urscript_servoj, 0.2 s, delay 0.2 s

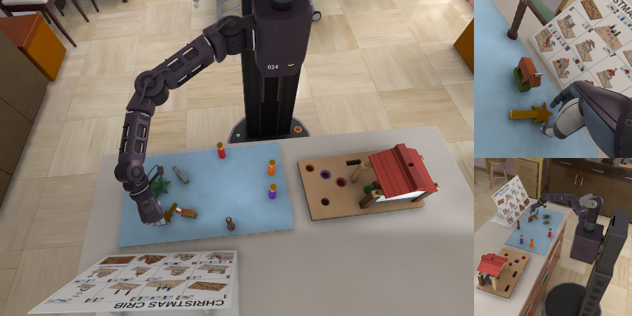R joints 82 61 -103 52 126 -43 -46, 568 -449 769, 0 0 -100, 94 35 0, 20, tips 13 17 105, 13 62 106, 5 37 62, -8 34 56, -18 33 50. Torso joints 541. Base. Camera 831 -161 1597, -48 -3 -87, 7 99 -7
servoj([1.4379, 1.0729, -1.7951, 0.9091, 2.2071, -0.7434, -0.8045])
rq_move(193)
set_thumb([0.013, 0.017, 0.105])
set_index([0.013, 0.062, 0.106])
set_middle([0.005, 0.037, 0.062])
set_ring([-0.008, 0.034, 0.056])
set_little([-0.018, 0.033, 0.050])
set_torso([0.541])
set_base([0.000, 0.000, 0.0000])

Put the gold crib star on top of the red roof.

servoj([1.4051, 1.0596, -1.7802, 0.8840, 2.2258, -0.7393, -0.8246])
rq_move(190)
set_index([0.013, 0.062, 0.105])
set_middle([0.005, 0.036, 0.063])
set_ring([-0.008, 0.034, 0.055])
